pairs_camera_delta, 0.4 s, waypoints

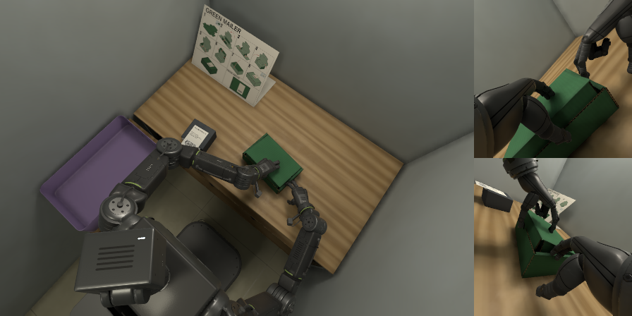R 220 149 1146, -27 1 96, -4 -100 0, 60, tips 12 3 105, 21 76 105, 5 74 105, -8 34 55, -18 33 51. L 139 60 1151, 17 19 97, -81 59 2, 70, tips 12 1 104, 20 -81 105, 6 -82 105, -8 -34 52, -18 -33 48. Base. Camera 1223, 1 -32 -95

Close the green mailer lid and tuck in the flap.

R: position x=+0 y=+1 z=+3 rotation rx=-0.8 ry=+0.0 rz=-0.5 grip=-1 thumb thumb_x=+0 thumb_y=+0 thumb_z=+0 index index_x=-2 index_y=-4 index_z=+1 middle middle_x=+1 middle_y=+4 middle_z=+0 ring ring_x=+0 ring_y=+0 ring_z=-1 little little_x=+1 little_y=+0 little_z=+0 | L: position x=-3 y=+9 z=+16 rotation rx=-0.1 ry=-0.2 rz=+0.1 grip=-1 thumb thumb_x=+0 thumb_y=+1 thumb_z=+0 index index_x=+0 index_y=+0 index_z=+1 middle middle_x=-1 middle_y=+2 middle_z=+1 ring ring_x=+0 ring_y=+0 ring_z=+3 little little_x=+1 little_y=+0 little_z=+1 | base forward=+0 left=+0 turn_left=+0.0
